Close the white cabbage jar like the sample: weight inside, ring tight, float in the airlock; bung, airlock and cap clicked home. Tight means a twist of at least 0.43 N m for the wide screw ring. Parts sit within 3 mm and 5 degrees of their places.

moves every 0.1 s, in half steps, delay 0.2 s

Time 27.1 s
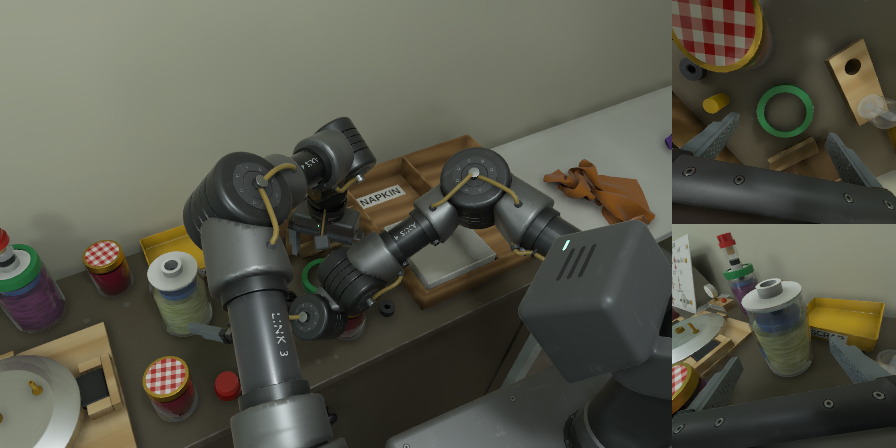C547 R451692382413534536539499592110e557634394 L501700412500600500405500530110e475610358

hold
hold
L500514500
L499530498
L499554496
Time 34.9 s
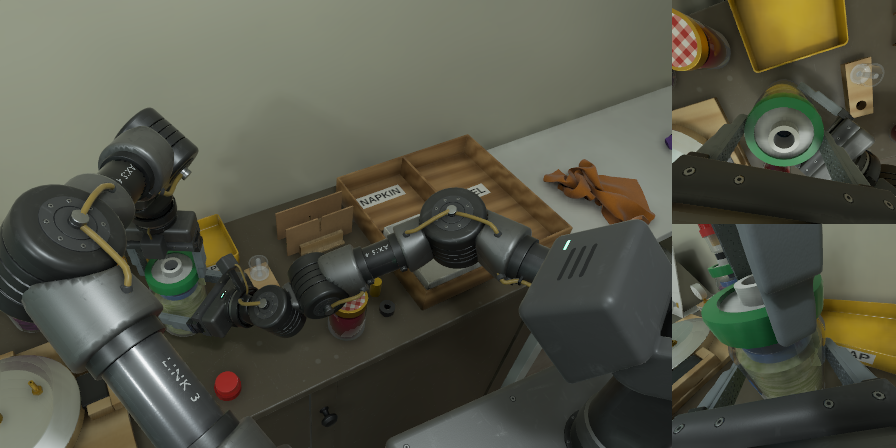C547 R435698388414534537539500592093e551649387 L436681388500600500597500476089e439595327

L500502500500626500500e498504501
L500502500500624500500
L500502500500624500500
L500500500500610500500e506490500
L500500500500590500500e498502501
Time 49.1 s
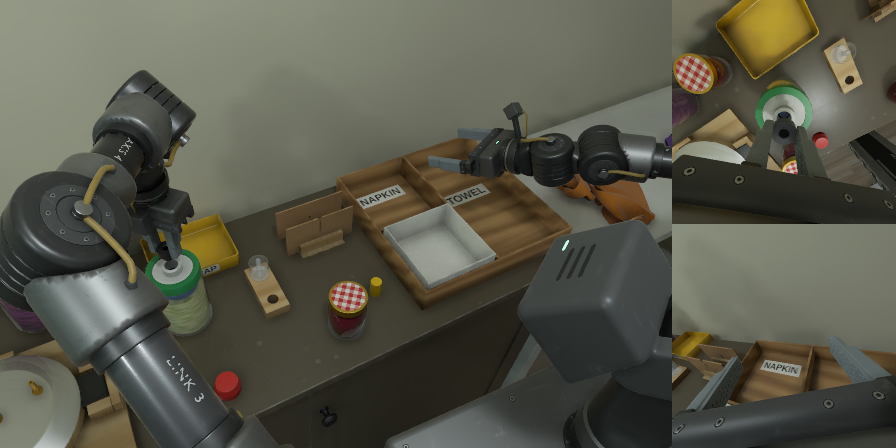C547 R560667462426534558561500579110e672632404 L436667388500600500595500469027e441590326

L500512500
L500522500
L500530500
L498526501
L500524500
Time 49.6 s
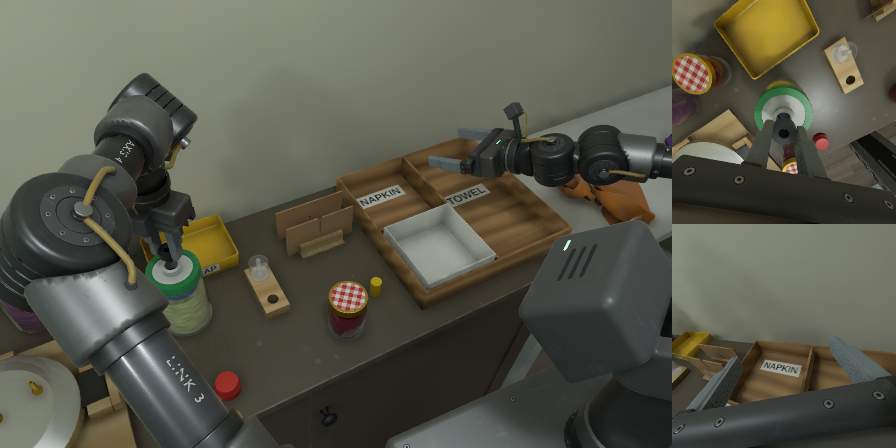C547 R561667462426534558561500579110e672632404 L436669388500600500595500469027e440592327

L500520500
L500512500
hold
hold
hold
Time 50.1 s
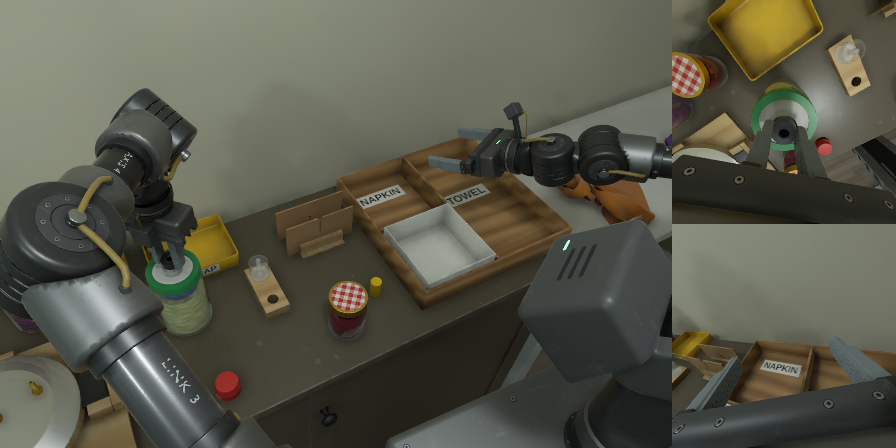C547 R560667462426534558561500579110e672632404 L436674389500600500595500469027e439594327

L500494500
hold
hold
hold
L499490498
L499480498500496500500
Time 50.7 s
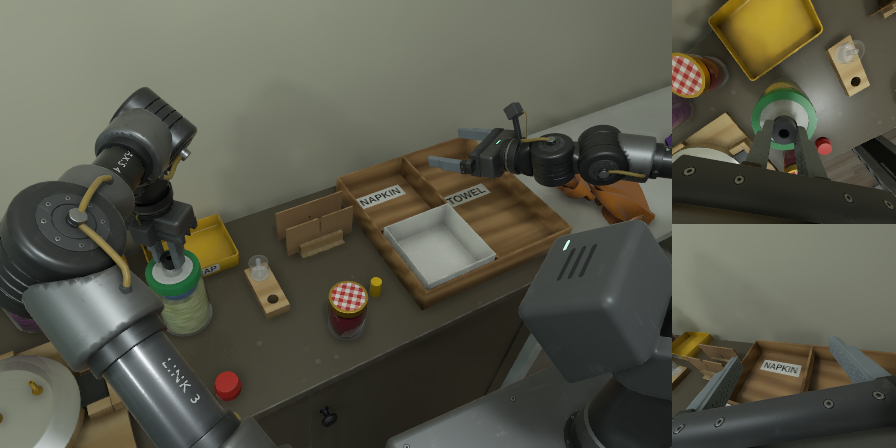C547 R561667462426534558561500579110e672632404 L436673389500600500595500469027e439594327

L500480500500482500500
L502490499500466500500
L502500499500450500500e503496501
L500502500500440500500e504492499
L500500500500440500500
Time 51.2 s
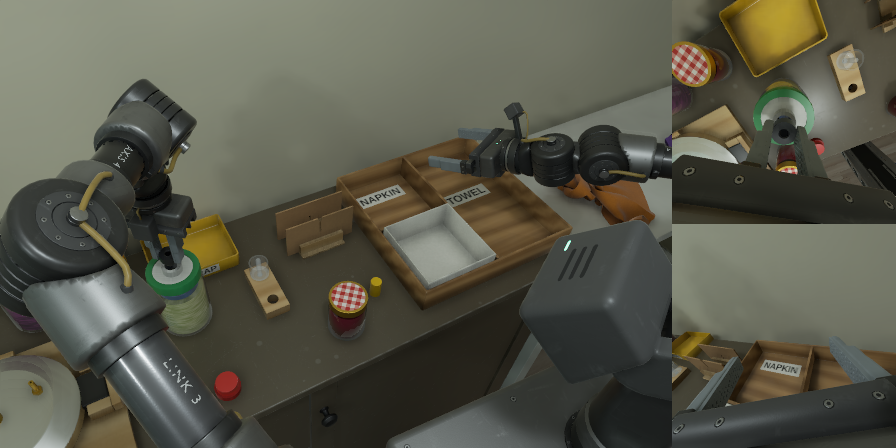C547 R561667462426534558561500579110e672632404 L436671388500600500599500487027e440593327

L500498500500450500500
L499498498500470500500
R500500500
hold
hold
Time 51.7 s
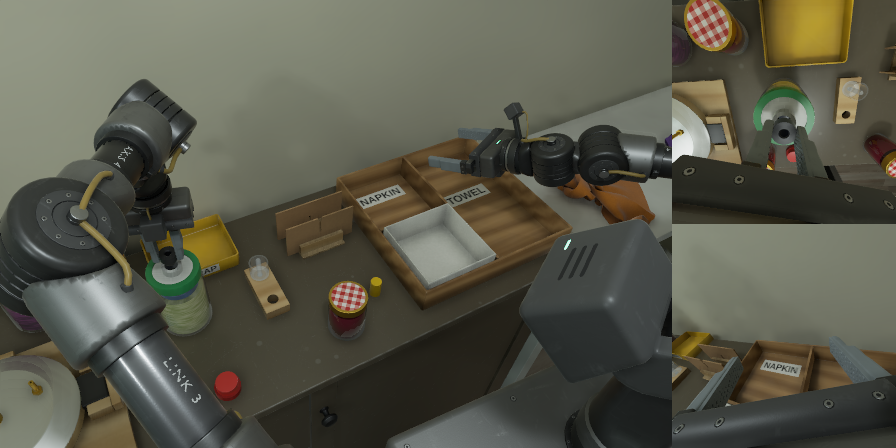C547 R560667462426534558561500579110e672632404 L436671388500600500598500521027e440593327

hold
L500502500
L500508500
L500514500
L500518500
L500516500
L500514500
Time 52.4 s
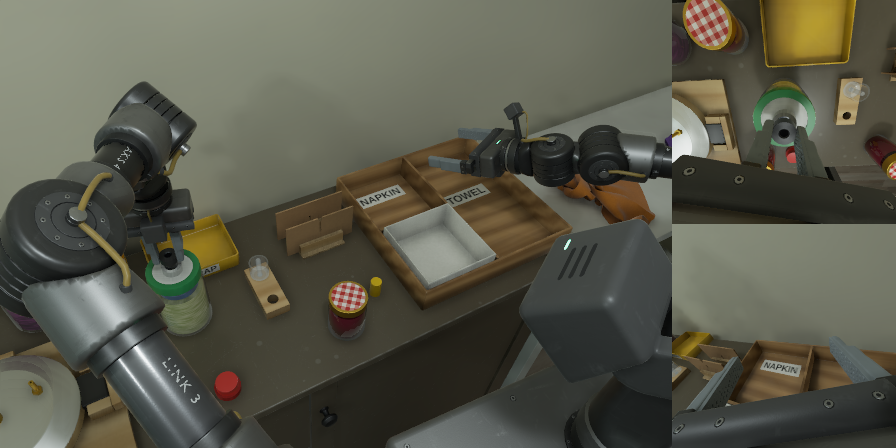C547 R561668463426534558561500579110e672632404 L436672388500600500598500521027e439594327

hold
hold
hold
L500506500500500500510
hold
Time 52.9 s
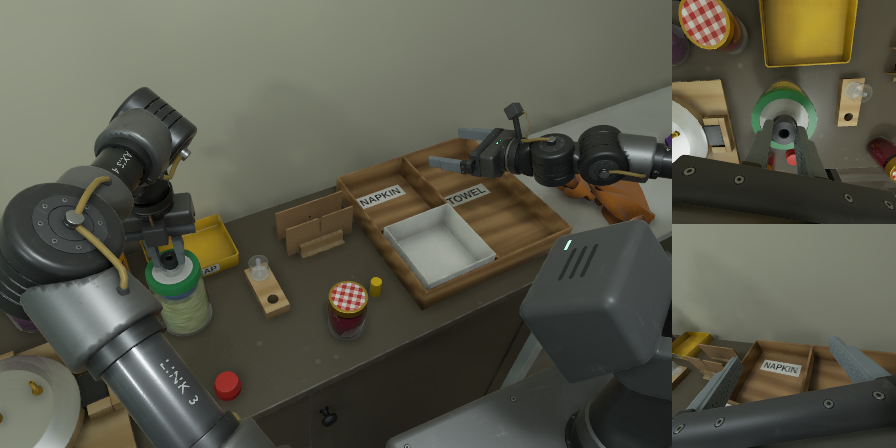C547 R561667462426534558561500579110e672632404 L436673388500600500598500521027e439594327

hold
hold
L500498500
L499490498
L499480498
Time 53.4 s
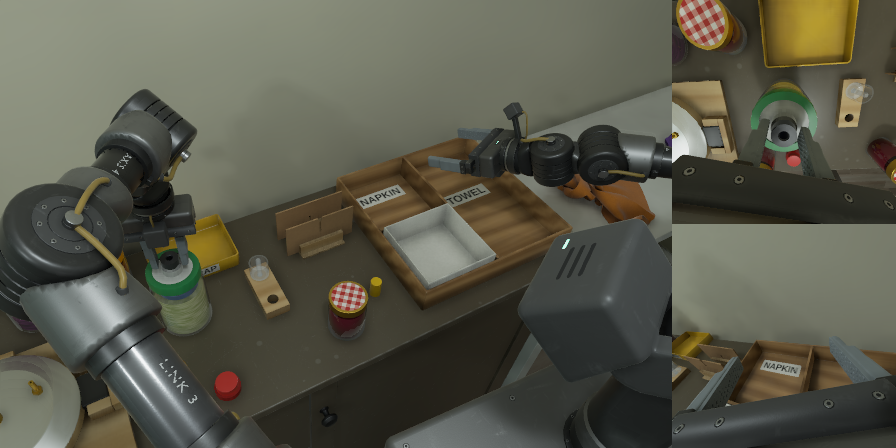C547 R560668463426534558561500579110e672632404 L436674389500600500598500521037e438595327

L500474500
L500474500
L500482500
hold
hold
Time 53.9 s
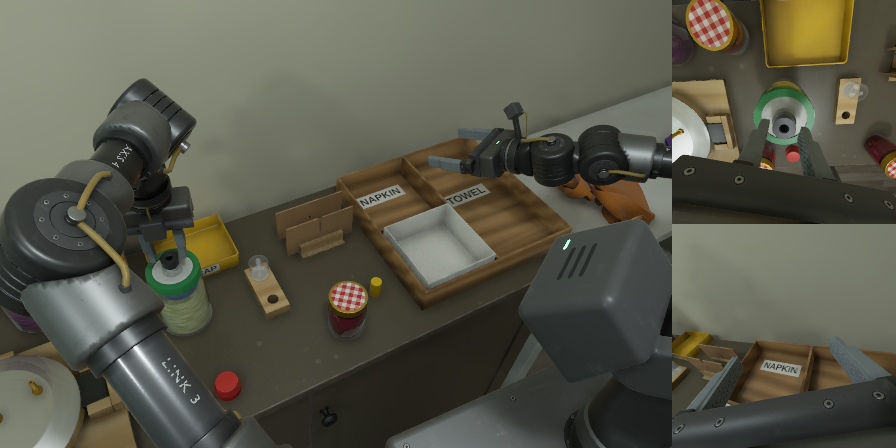C547 R561667463426534558561500579110e672632404 L436669388500600500598500521037e440592326

L500500500500500500479
hold
hold
hold
L499502498
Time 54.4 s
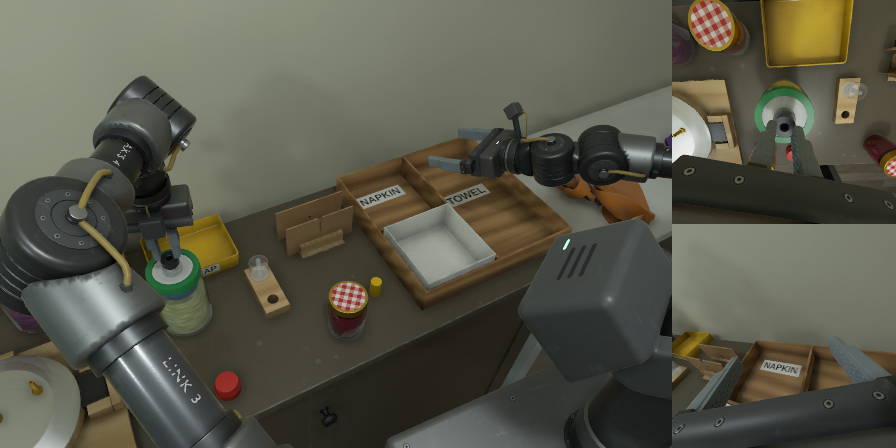C547 R560668463426534558561500579110e672632404 L436669388500600500598500521016e440592326

L499508498
L500514500
L500518500
L500518500
L500522500
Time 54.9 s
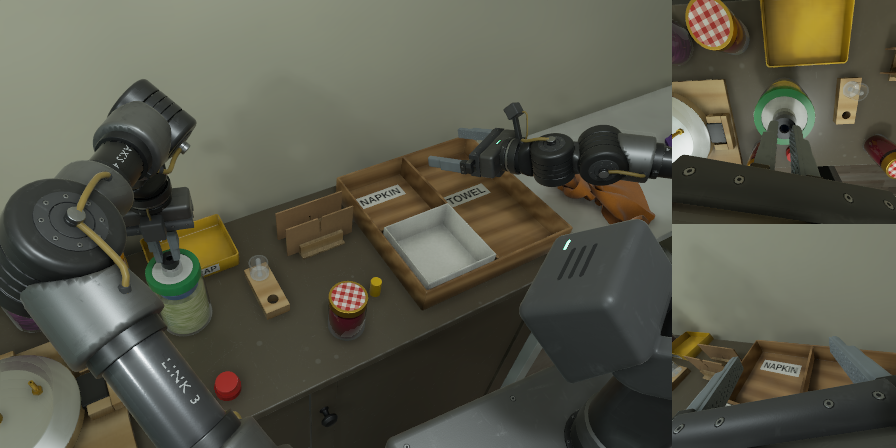C547 R560667462426534558561500579110e672632404 L436671388500600500598500521016e439593327

L500528500
L498532501
L498536501
hold
hold
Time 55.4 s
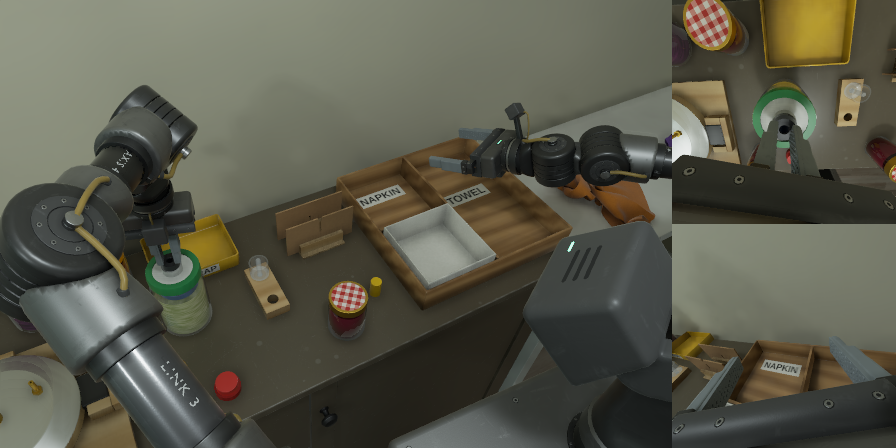C547 R561667462426533558561500579110e672632404 L436672388499600501598501521016e439594327

hold
L500508500
L503486503497498497500
L526470518497494499500e534476515
L554460535500490500537e556466528
L583480550500490500500e565480546
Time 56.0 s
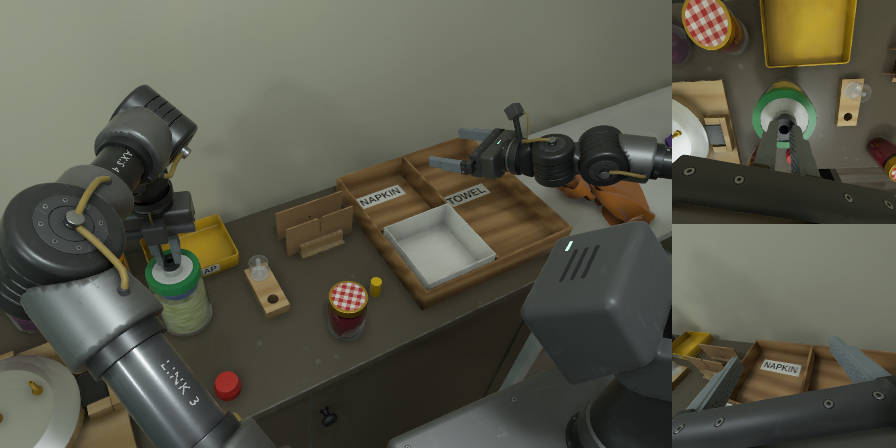C547 R560668463426534558561500579110e672632404 L436672389500600500598500522016e441593328

L596508560500488500500
L592546561500488500500
L580572557500488500500
L570590550502488499500
L566590543502490499500
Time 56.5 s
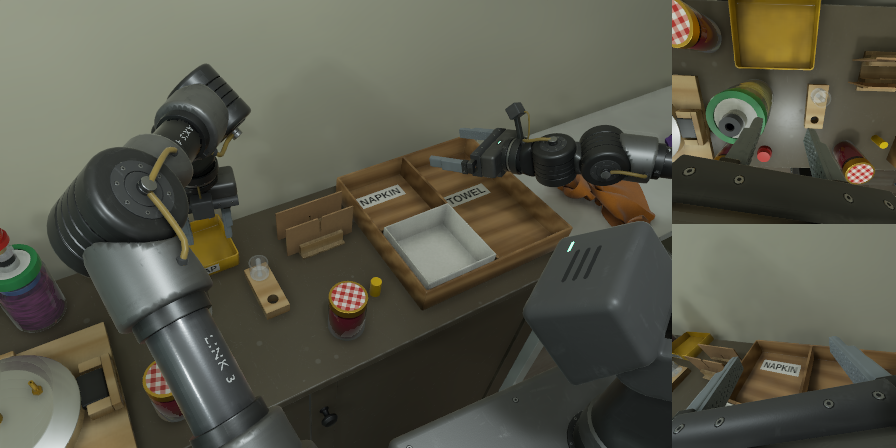C547 R561667463426534558561500579110e672632404 L455672401500600500595500530053e454595341

L556578534502492499500
L542558525500494500500
L523534515
hold
hold
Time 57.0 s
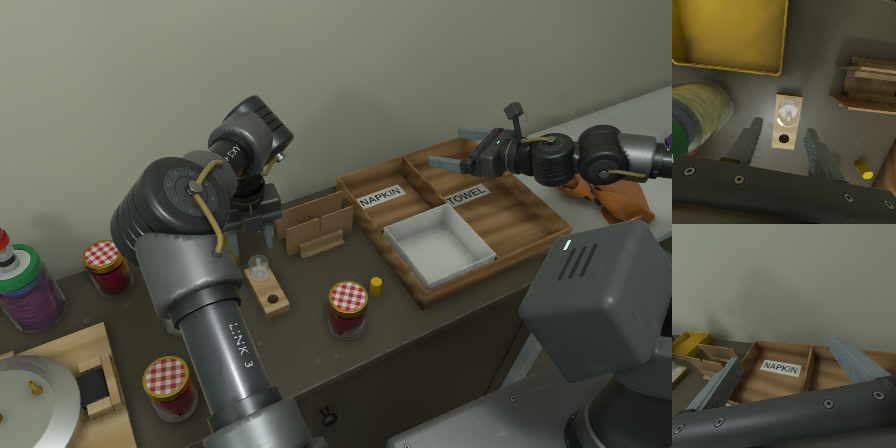C547 R561668463426534558561500579110e672632404 L468690410500600500593500537053e460606350

hold
hold
hold
L497514499
L497530497
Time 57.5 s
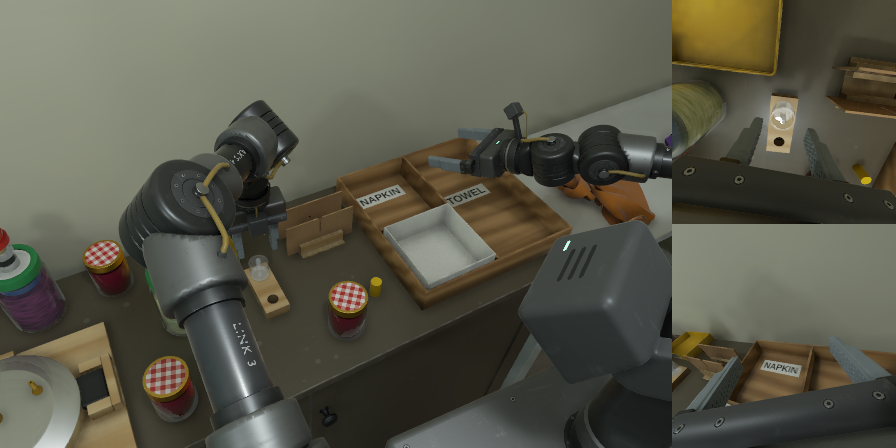C547 R561667462426534558561500579110e672632404 L469691410500600500593500537053e460606350

L498554494
L499566496
L499558498
L500540500
hold
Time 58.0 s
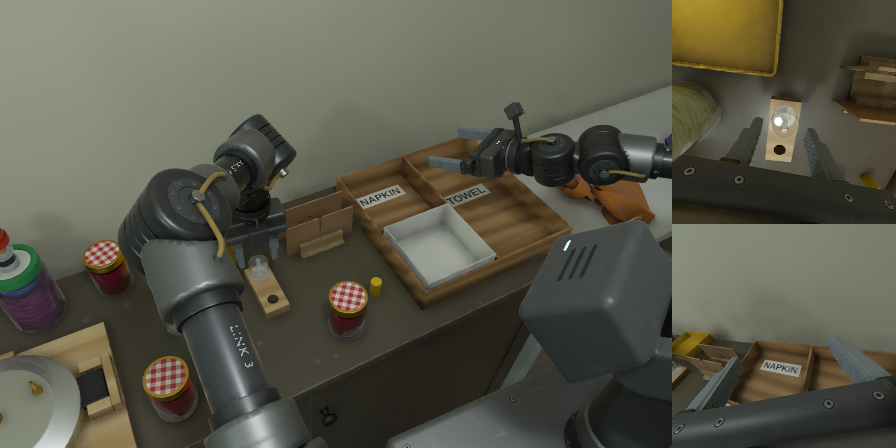C547 R561667462426534558561500579110e672632404 L468701410500600500593500537053e458613352

hold
hold
L500500500502500499474
L500502500
hold
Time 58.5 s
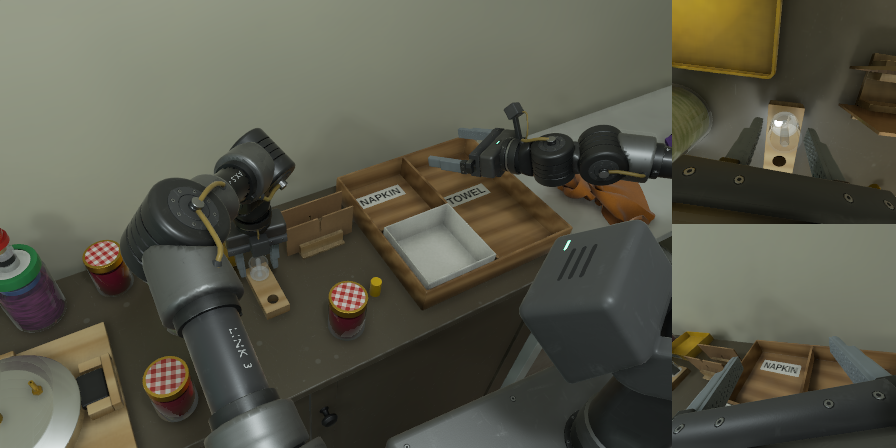C547 R561667462426534558561500579110e672632404 L468704410500600500593500537053e457615352

hold
hold
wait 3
L500480500
L499454498
L497418499
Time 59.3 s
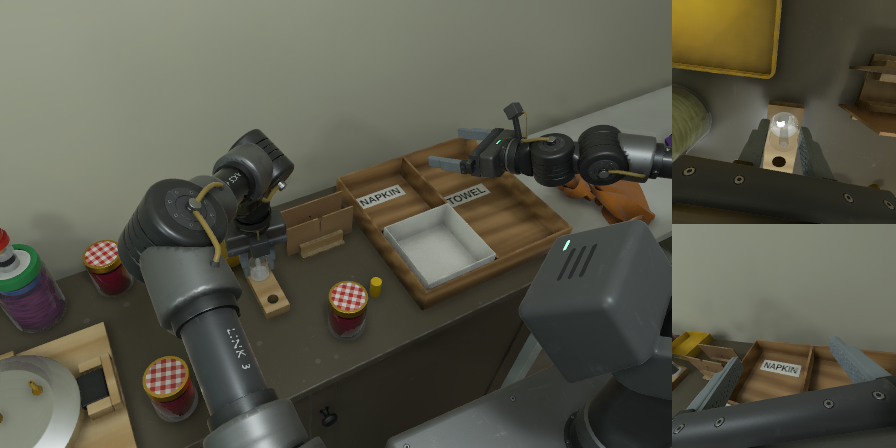C547 R561668463426534558561500579110e672632404 L468705410500600500593500537037e457614351

L493396494
L480382486
L465386477e502424465
L449396466
L438406460
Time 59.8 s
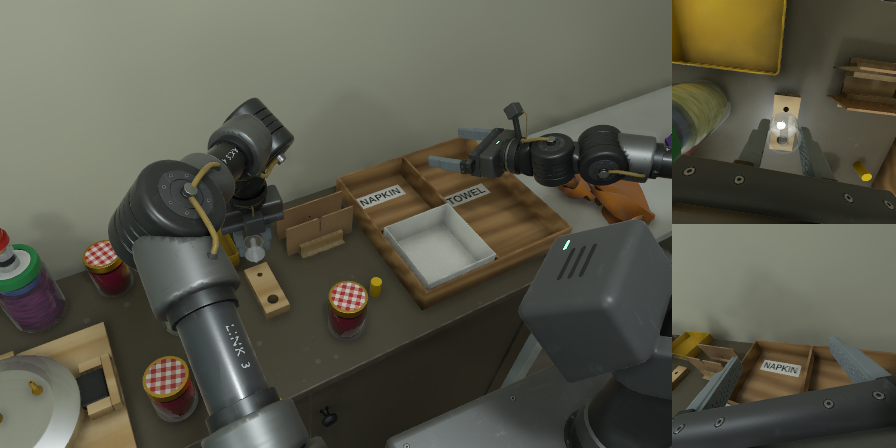C547 R561668463426534558561500579110e672632404 L466684408500600501593500537037e457600346

L428416452e478442448
L421424449e482442447
L412440444e474452443
L410458442
L420482447498498501500
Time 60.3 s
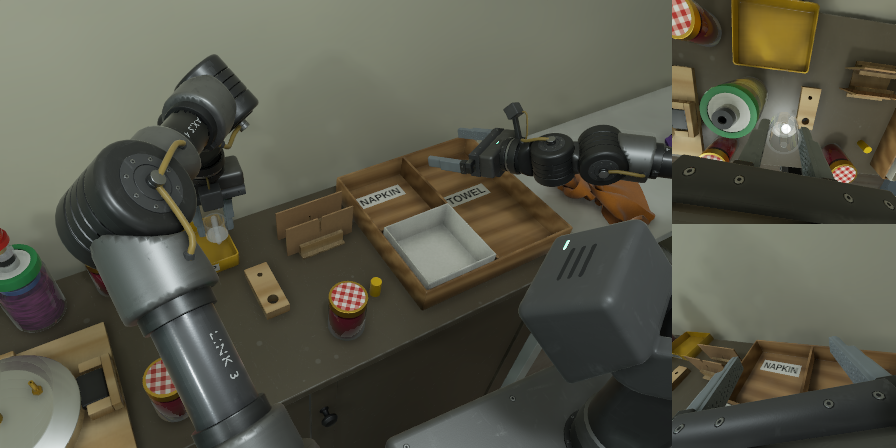C547 R560667463426534558561500579110e672632404 L450663398500600501593499537037e452586333

L440498461
L466504479
hold
hold
hold
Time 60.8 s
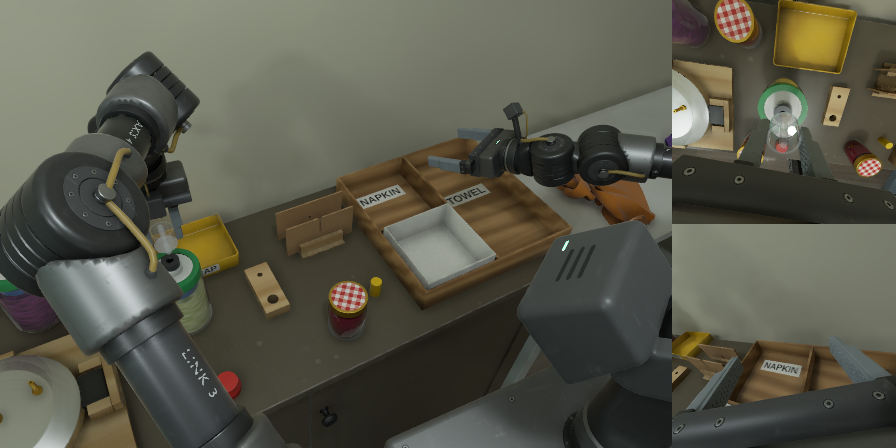C547 R560667462426534558561500579110e672632404 L435660388500600500593500538037e446584326

hold
L498508501
L500516500
L500524500
L502526499
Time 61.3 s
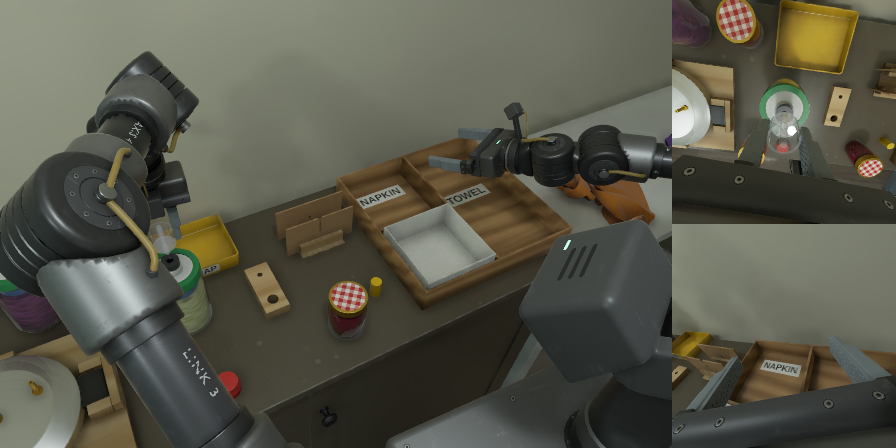C547 R560667462426534558561500579110e672632404 L436660389500600500592500538037e446585326

L500526500
L500526500
L500526500
L500528500
L500524500
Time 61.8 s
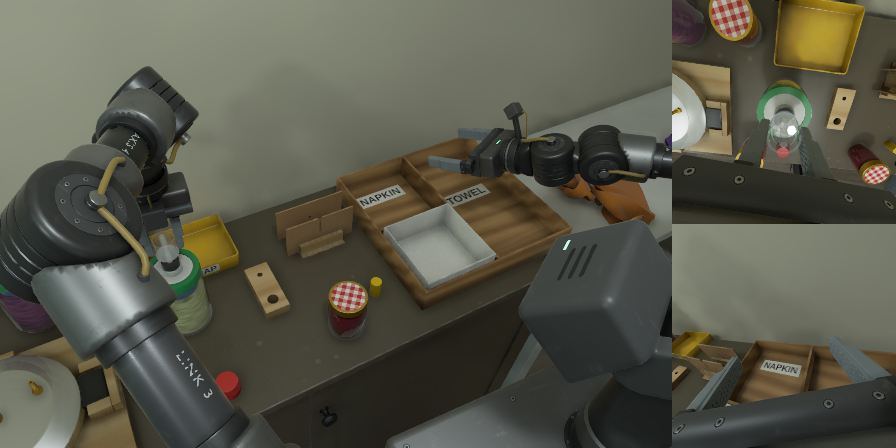C547 R561667462426534558561500579110e672632404 L436666389500600500592500538037e443588326

L500522500
L499522503
hold
hold
L498516501
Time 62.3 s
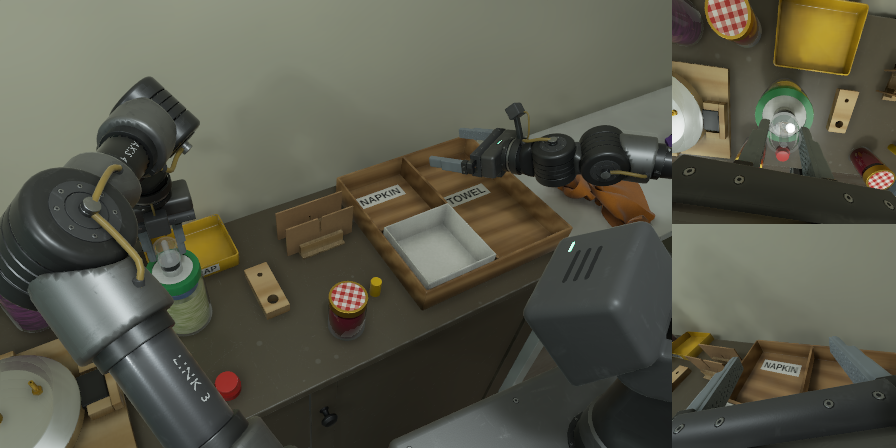C547 R561667462426533558561500579110e672632404 L436668388499600501592501538037e442589327

L498510501
L498502501
L498496501
hold
hold
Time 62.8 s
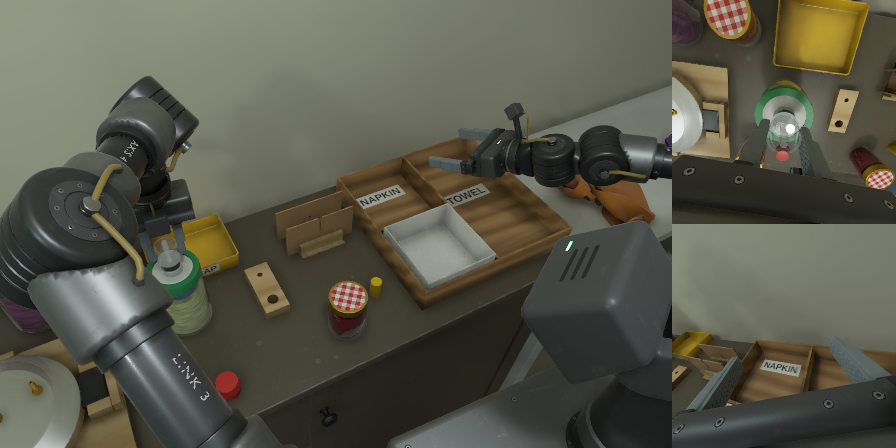C547 R561668462426534558561500579110e672632404 L436668389500600500592500538037e442589326

L500494500
hold
hold
L500496500502500499516
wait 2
L500496500
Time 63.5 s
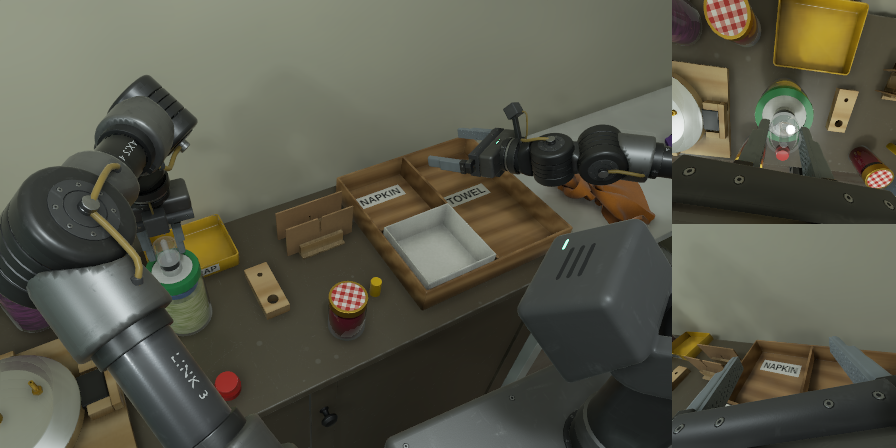C547 R560667463426534558561500579110e672632404 L436668389500600500592499538041e442589326

hold
hold
hold
hold
L502476499
L504452500
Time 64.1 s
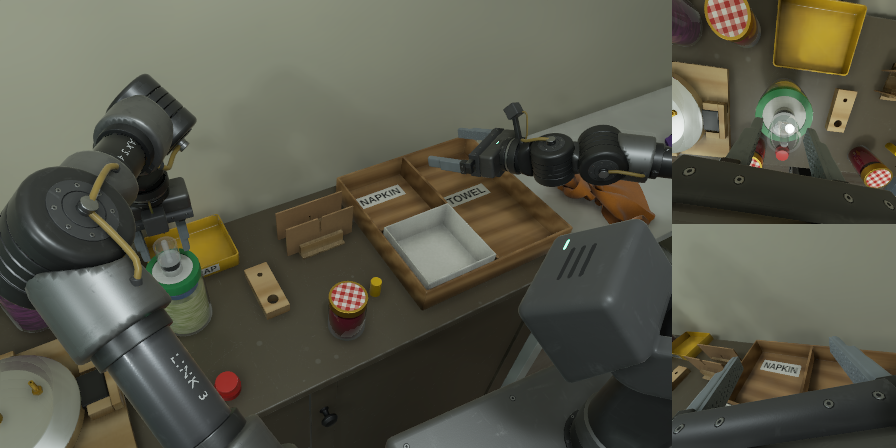C547 R560668463426534558561500579110e672632404 L436668389500600501592499538053e442589326

L522432502
L545436506498496501500
L582462512
L610494518500494500489
L623518520500494500500e529496519
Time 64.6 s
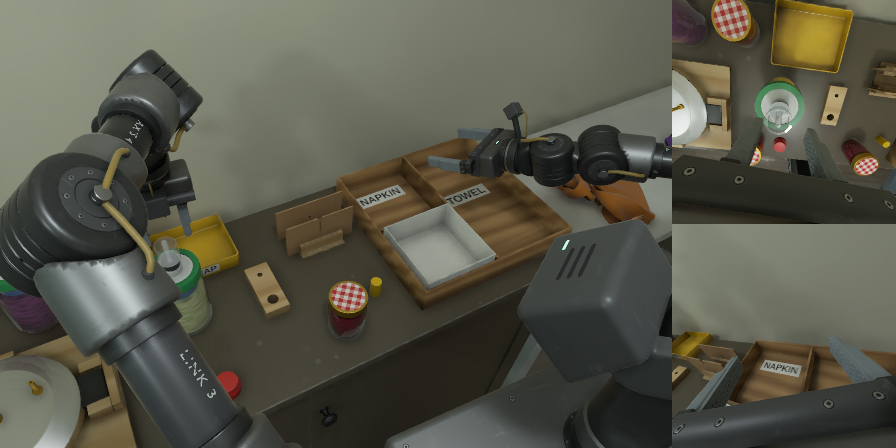C547 R560667462426534558561500579110e672632404 L441656389500600500592500539053e449582327

L625526519500494500500e539492524
L627528518500494500500e546494532
L627526518e547502538
L627528520499494498500
L626528521
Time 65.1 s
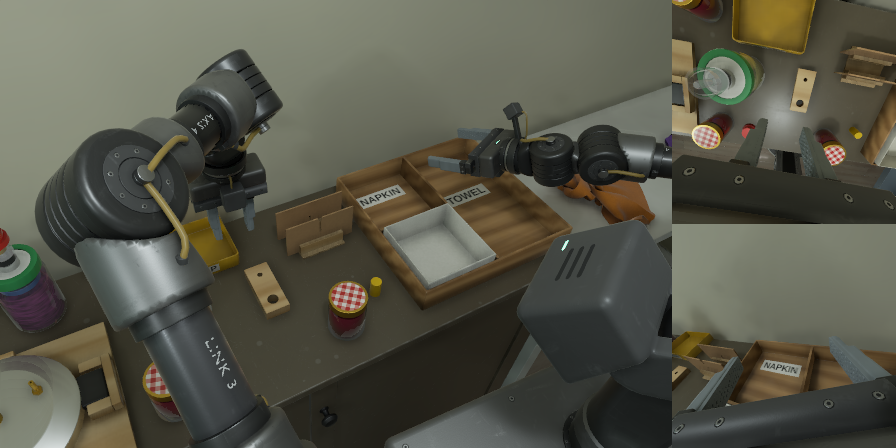C547 R560667462426534558561500579110e672632404 L470660394499600500590500543042e458581333

L626530521499494498500
L623528520502494499500
L625528519502494499500
L625528519500496500500
L620540518500496500500
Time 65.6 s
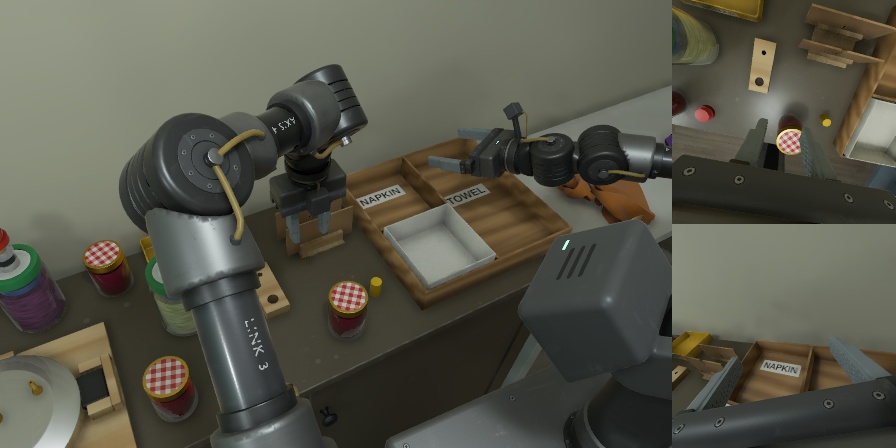C547 R560668463426534558561500579110e672632404 L499667399500600500588500548042e473586345

L607558517500494500500
L582586514501494497500e551554543
L555604509501494497500
L525600503
L506578500500496500500
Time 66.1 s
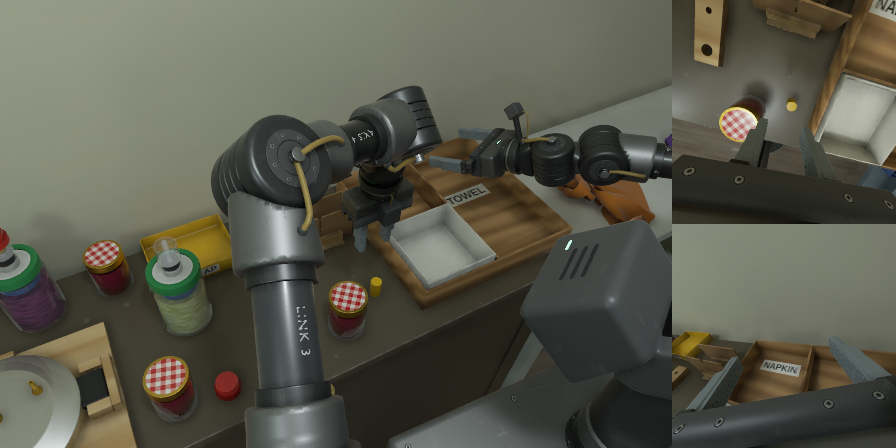C547 R561668463426534558561500579110e672632404 L525681403500600500586500551042e488597356

L500546500e493538515
hold
hold
hold
hold
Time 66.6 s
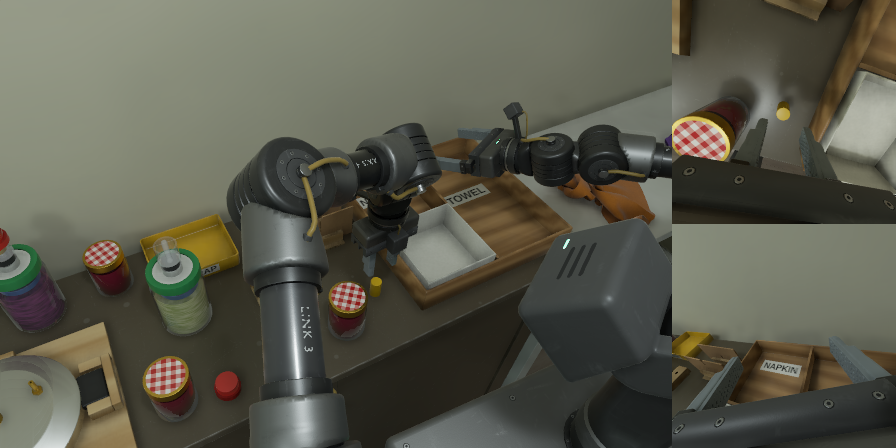C547 R561667463426534558561500579110e672632404 L527694404500600500585500553042e488605359

L497512499
L497530499
L496554500
L496566501
L496558501
L498538501
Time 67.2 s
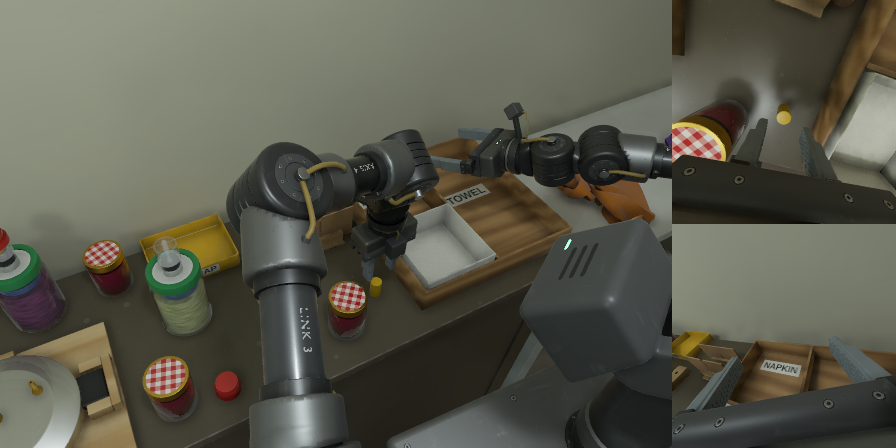C547 R561667462426534558561500579110e672632404 L526701404500600500585500553042e487610361

L500516500
hold
hold
L499500498502500499472
hold
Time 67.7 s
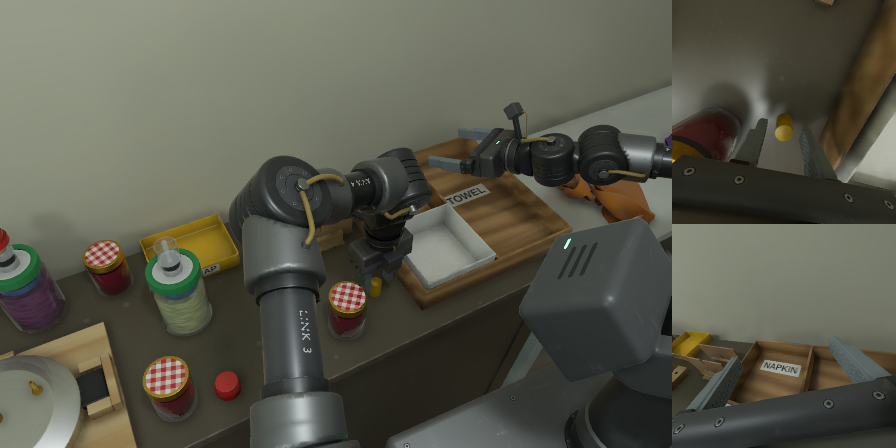C547 R561667462426534558561500579110e672632404 L526707404500600500585500553042e487614362

L498502501
hold
hold
hold
hold
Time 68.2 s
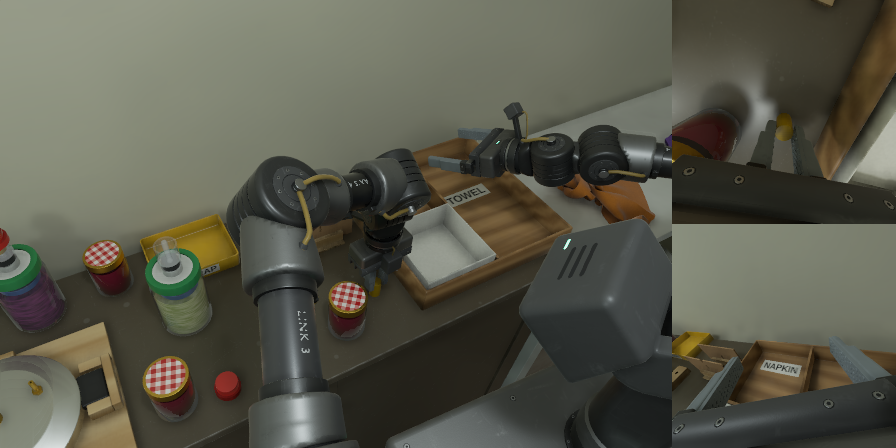C547 R561668462426534558561500579110e672632404 L526707404500600501585499553021e486614362

L500500500500500500490
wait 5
L495478498
L488452496500498500500
L467420493500496500500
L446406488498496501500
L429398487498494501500
